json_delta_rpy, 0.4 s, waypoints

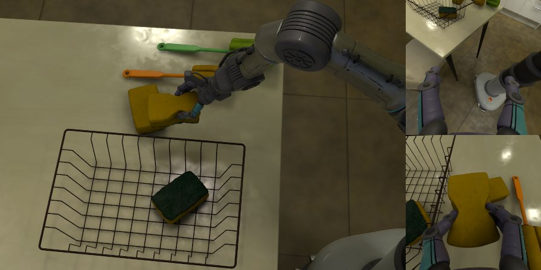R 246 -551 109, 55 -44 -71, -62 -78 0, 37, tips 0 -26 96, 8 22 97, -8 24 97. L 298 56 171, -20 -77 -61, -97 22 4, 83, tips 0 50 96, 8 -49 97, -8 -49 97. Camera 577 -69 1176, -27 -34 -90, -76 65 -1

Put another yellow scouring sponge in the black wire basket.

{"right": {"position": {"x": 77.0, "y": 13.6, "z": 40.0}, "rotation": {"roll": 0.0, "pitch": -0.1, "yaw": -12.2}, "grip": 0.29, "thumb": {"thumb_x": 0.0, "thumb_y": 6.4, "thumb_z": -1.0}, "index": {"index_x": 0.0, "index_y": -5.0, "index_z": -0.9}, "middle": {"middle_x": 0.0, "middle_y": -7.4, "middle_z": -1.1}}, "left": {"position": {"x": 0.1, "y": 0.2, "z": 0.7}}}
